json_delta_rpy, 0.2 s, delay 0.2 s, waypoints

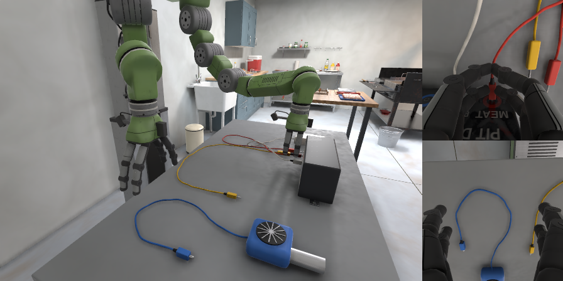R 272 -406 107, 0 0 -100, 0 100 0, 126, tips 18 -74 147, 18 74 147, -18 74 147, -18 -74 147. L 570 2 48, -4 0 -100, 1 100 0, 0, tips 18 2 146, 18 -6 147, -18 -10 145, -18 10 145. Base. Camera 602 -767 378, -39 84 -37, 91 42 0

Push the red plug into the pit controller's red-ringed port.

{"right": {"position": {"x": 1.0, "y": 0.6, "z": -0.1}}, "left": {"position": {"x": 8.9, "y": 0.4, "z": 1.3}, "rotation": {"roll": 0.0, "pitch": -0.1, "yaw": 0.7}, "thumb": {"thumb_x": 0.2, "thumb_y": -40.6, "thumb_z": -35.9}, "index": {"index_x": 0.0, "index_y": 53.0, "index_z": -56.1}, "middle": {"middle_x": 0.0, "middle_y": 52.3, "middle_z": -50.4}, "ring": {"ring_x": 0.0, "ring_y": -51.0, "ring_z": -49.0}}, "base": {"forward": 0.6, "left": -0.2, "turn_left": 0.0}}
